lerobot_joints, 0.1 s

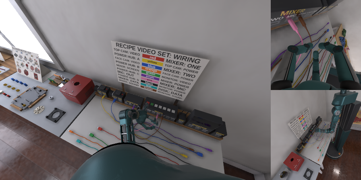R joints 10 1 109 -42 -87 150, 323 -233 101, -49 -70 -52, -86 27 43, 20, tips 0 -18 153, 16 9 152, -16 9 153. Torso joints 753. Base. Head -18 50. Camera 104 -24 794, 61 -20 -76, -30 -95 0
{"j1.pos": 10.0, "j2.pos": 0.9, "j3.pos": 108.8, "j4.pos": -42.3, "j5.pos": -86.9, "j6.pos": 149.7, "grip.pos": 13, "thumb_x.pos": 0.0, "thumb_y.pos": -18.3, "thumb_z.pos": 152.7, "index_x.pos": 15.5, "index_y.pos": 9.0, "index_z.pos": 152.2, "middle_x.pos": -15.7, "middle_y.pos": 9.1, "middle_z.pos": 152.7, "t1.pos": 752.7, "forward.pos": 0.0, "left.pos": 0.0, "turn_left.pos": 0.0, "pan.pos": -17.7, "tilt.pos": 49.8}

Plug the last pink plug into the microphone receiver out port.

{"j1.pos": 9.6, "j2.pos": 2.3, "j3.pos": 106.3, "j4.pos": -44.4, "j5.pos": -88.5, "j6.pos": 153.6, "grip.pos": 13, "thumb_x.pos": 0.0, "thumb_y.pos": -17.7, "thumb_z.pos": 152.6, "index_x.pos": 15.5, "index_y.pos": 9.3, "index_z.pos": 152.2, "middle_x.pos": -15.4, "middle_y.pos": 9.5, "middle_z.pos": 152.7, "t1.pos": 752.7, "forward.pos": 0.0, "left.pos": 0.0, "turn_left.pos": 0.0, "pan.pos": -17.7, "tilt.pos": 49.8}
